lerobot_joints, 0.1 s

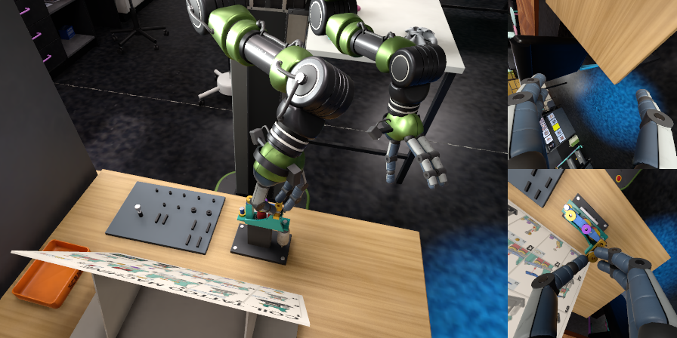R joints -42 36 59 -36 -92 -96, 568 136 1044, -5 4 -100, -71 70 6, 11, tips 0 -15 145, 12 11 145, -12 14 147. L joints 29 -16 118 0 -97 0, 413 404 1009, 61 33 -72, -63 -34 -69, 126, tips 0 75 145, 12 -74 147, -12 -74 147. Torso joints 816. Base. Camera 952 165 1533, -68 -13 -72, -20 98 1
{"right_j1.pos": -41.6, "right_j2.pos": 36.3, "right_j3.pos": 59.0, "right_j4.pos": -36.4, "right_j5.pos": -92.2, "right_j6.pos": -96.4, "right_grip.pos": 9, "right_thumb_x.pos": 0.0, "right_thumb_y.pos": -15.1, "right_thumb_z.pos": 145.2, "right_index_x.pos": 11.5, "right_index_y.pos": 11.2, "right_index_z.pos": 145.0, "right_middle_x.pos": -11.5, "right_middle_y.pos": 14.2, "right_middle_z.pos": 146.6, "left_j1.pos": 28.8, "left_j2.pos": -16.5, "left_j3.pos": 118.0, "left_j4.pos": -0.1, "left_j5.pos": -97.4, "left_j6.pos": -0.2, "left_grip.pos": 100, "left_thumb_x.pos": 0.0, "left_thumb_y.pos": 75.2, "left_thumb_z.pos": 145.4, "left_index_x.pos": 11.5, "left_index_y.pos": -74.0, "left_index_z.pos": 146.6, "left_middle_x.pos": -11.5, "left_middle_y.pos": -74.0, "left_middle_z.pos": 146.5, "t1.pos": 816.2, "forward.pos": 0.0, "left.pos": 0.0, "turn_left.pos": 0.0}

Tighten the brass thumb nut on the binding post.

{"right_j1.pos": -40.2, "right_j2.pos": 29.7, "right_j3.pos": 70.1, "right_j4.pos": -27.1, "right_j5.pos": -74.5, "right_j6.pos": -131.9, "right_grip.pos": 7, "right_thumb_x.pos": 0.0, "right_thumb_y.pos": -13.0, "right_thumb_z.pos": 145.2, "right_index_x.pos": 11.5, "right_index_y.pos": 10.8, "right_index_z.pos": 145.0, "right_middle_x.pos": -11.5, "right_middle_y.pos": 12.1, "right_middle_z.pos": 146.5, "left_j1.pos": 28.8, "left_j2.pos": -16.4, "left_j3.pos": 117.9, "left_j4.pos": -0.1, "left_j5.pos": -97.4, "left_j6.pos": -0.2, "left_grip.pos": 100, "left_thumb_x.pos": 0.0, "left_thumb_y.pos": 75.2, "left_thumb_z.pos": 145.4, "left_index_x.pos": 11.5, "left_index_y.pos": -74.1, "left_index_z.pos": 146.5, "left_middle_x.pos": -11.5, "left_middle_y.pos": -74.1, "left_middle_z.pos": 146.5, "t1.pos": 816.2, "forward.pos": 0.0, "left.pos": -0.2, "turn_left.pos": 0.0}
